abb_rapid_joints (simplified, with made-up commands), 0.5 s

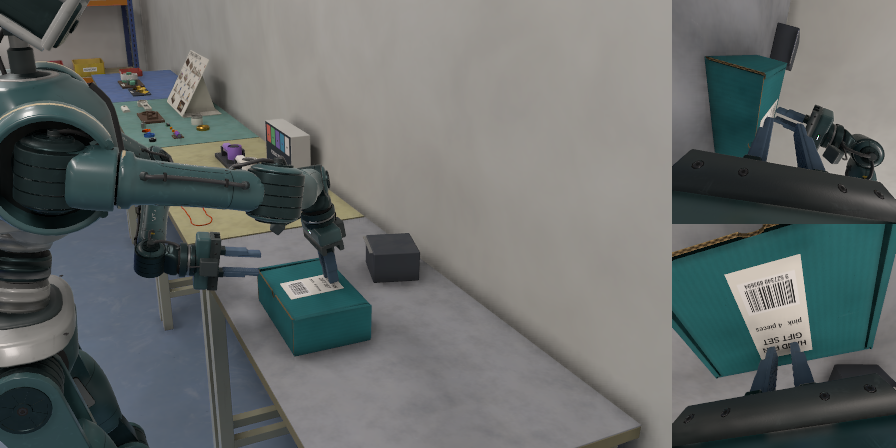R joints 79 7 -100 68 -106 72 -114, 543 -2 98, 18 -1 -98, 1 100 0, 19. L joints 49 32 -115 118 -45 -92 19, 400 68 120, 98 -15 -15, 16 0 99, 29. Torso joints 466. Base. Camera 71 -1180 706, 35 86 -36, 92 -38 -1
T_ROB_R: MoveAbsJ [79.0,7.4,-99.6,68.4,-106.3,71.6,-113.9], v10, fine, tool0;
T_ROB_R: g_MoveTo 19.1;
T_ROB_L: MoveAbsJ [49.4,31.6,-114.9,118.0,-45.3,-91.8,19.2], v10, fine, tool0;
T_ROB_L: g_MoveTo 29.5;
Set_torso [466.1];
Set_base [0.0,0.0,0.0];

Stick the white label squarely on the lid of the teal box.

T_ROB_R: MoveAbsJ [78.5,10.0,-101.0,77.4,-109.0,71.9,-106.7], v80, fine, tool0;
T_ROB_L: MoveAbsJ [53.0,47.4,-120.0,127.4,-51.1,-88.2,23.6], v200, fine, tool0;
T_ROB_L: g_MoveTo 41.5;
Set_base [-0.1,0.0,0.0];
